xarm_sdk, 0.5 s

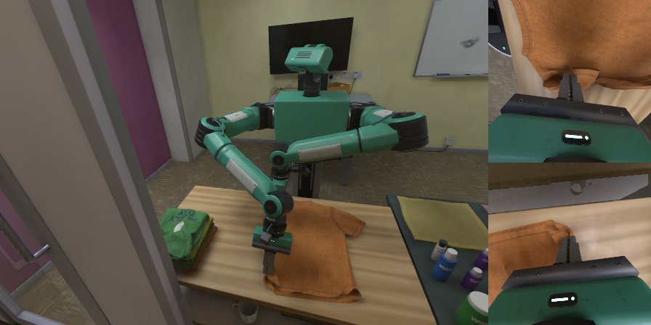R 739 -85 839, 35 -10 -93, 5 -99 13, 3. L 463 -87 879, 0 -1 -100, 100 -4 0, 3. Base. Camera 1184 15 1458, -83 -28 -48, -28 96 -7
right.set_servo_cartesian([738.5, -85.0, 838.9, 172.3, -19.8, 5.5])
right.set_gripper_position(26)
left.set_servo_cartesian([463.3, -86.6, 879.2, 179.9, 0.4, 87.5])
left.set_gripper_position(25)
base.move(0.0, 0.0, 0.0)

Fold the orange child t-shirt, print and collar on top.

right.set_servo_cartesian([736.6, -56.6, 840.3, 163.8, -20.3, 5.6])
right.set_gripper_position(47)
left.set_servo_cartesian([464.8, -42.6, 882.9, 180.0, 1.3, 82.9])
left.set_gripper_position(19)
